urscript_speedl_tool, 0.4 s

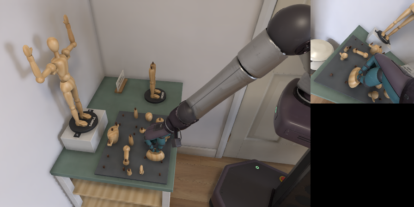R -12 683 489, 0 100 0, -98 0 19, 0, tips 15 35 125, 16 52 126, 6 44 73, -10 40 64, -21 39 58. Camera 745, -1 67 74, 100 1 0

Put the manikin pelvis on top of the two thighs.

speedl(in_tool([0.000, 0.000, -0.009, 0.00, 0.00, 0.00]), a=5)
rq_move(254)
set_thumb([0.000, 0.000, 0.001])
set_index([0.001, 0.000, 0.000])
set_middle([0.000, 0.000, -0.007])
set_ring([0.000, 0.000, -0.006])
set_little([-0.001, 0.000, -0.003])
